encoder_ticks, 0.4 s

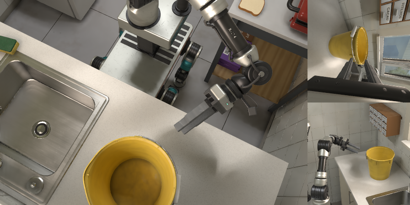R joints -61 32 7 82 -71 87 36, 473 386 306, 81 -44 -38, 24 -35 91, 46. Torso joints 213. Camera 689 396 1139, -28 -14 -95, -46 89 0
1358,2416,2130,2977,1242,3038,2455,46,213

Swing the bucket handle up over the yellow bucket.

1307,2536,2080,2983,1053,2995,2488,46,213
